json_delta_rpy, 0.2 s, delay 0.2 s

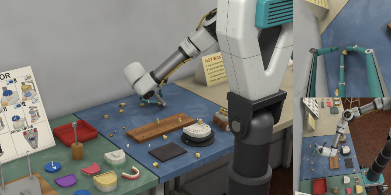R 703 -208 21, 36 -65 -67, -33 58 -74, 27, tips 0 -20 199, 17 10 199, -17 10 199. Base. Camera -753 878 869, 74 -52 -42, -58 -82 -1

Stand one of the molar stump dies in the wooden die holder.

{}
